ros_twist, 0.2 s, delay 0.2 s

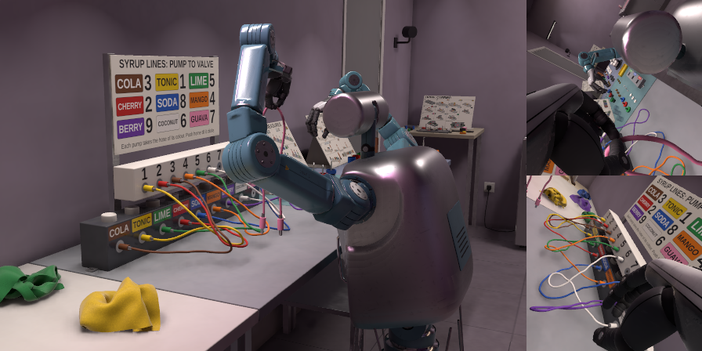R 426 -371 288, 8 17 -98, 58 79 19, 25, tips 15 27 124, 24 67 126, 7 67 125. L 319 210 413, 25 -24 -94, 7 97 -23, 0, tips 17 -38 107, 19 -53 109, 6 -45 63. Base. Camera -335 1575 520, 44 -88 -18, -89 -45 0

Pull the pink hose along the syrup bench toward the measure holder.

right_twist: {linear: {x: 0.000, y: 0.000, z: 0.000}, angular: {x: 0.00, y: 0.00, z: 0.00}}
right_gripper: {position: 0.025}
right_thumb: {thumb_x: 0.000, thumb_y: 0.000, thumb_z: 0.000}
right_index: {index_x: 0.000, index_y: 0.000, index_z: 0.000}
right_middle: {middle_x: 0.000, middle_y: 0.000, middle_z: 0.000}
left_twist: {linear: {x: 0.000, y: 0.000, z: 0.000}, angular: {x: 0.00, y: 0.00, z: 0.00}}
left_gripper: {position: 0.000}
left_thumb: {thumb_x: 0.000, thumb_y: 0.000, thumb_z: 0.000}
left_index: {index_x: 0.000, index_y: 0.000, index_z: 0.000}
left_middle: {middle_x: 0.000, middle_y: 0.000, middle_z: 0.000}
cmd_vel: {linear: {x: 0.000, y: 0.000}, angular: {z: 0.00}}
